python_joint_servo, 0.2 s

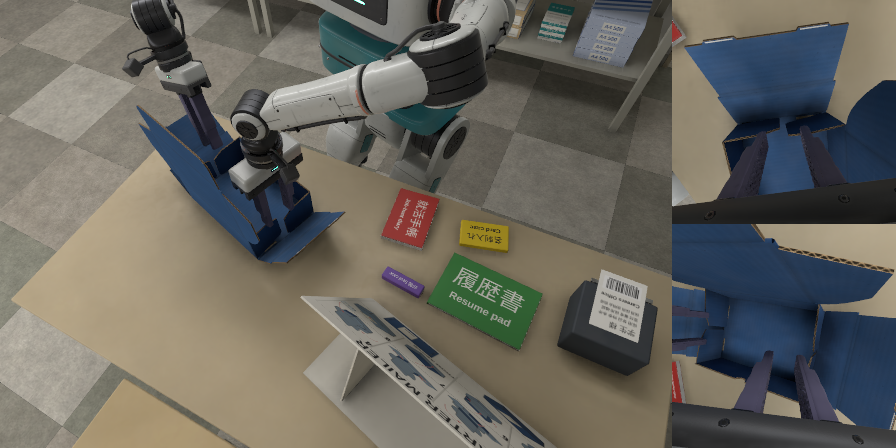R joints 96 46 -97 107 -81 65 -122, 468 -103 136, 10 37 -92, 3 -93 -37, 30. L joints 111 24 -123 95 -72 64 -28, 477 111 85, 3 -2 -100, 100 0 3, 46. Torso joints 341. Base. Camera 737 596 823, -36 -42 -83, -70 71 -6
right.servo_j([1.681, 0.796, -1.684, 1.861, -1.405, 1.137, -2.122])
right.gripper.move(0.030)
left.servo_j([1.935, 0.416, -2.139, 1.659, -1.257, 1.120, -0.487])
left.gripper.move(0.046)
torso.move(0.341)
base.move(0.000, 0.000, 0.000)

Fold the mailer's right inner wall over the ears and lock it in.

right.servo_j([1.677, 0.902, -1.654, 1.859, -1.347, 1.166, -2.234])
left.servo_j([1.909, 0.408, -2.149, 1.636, -1.260, 1.111, -0.500])
left.gripper.move(0.047)
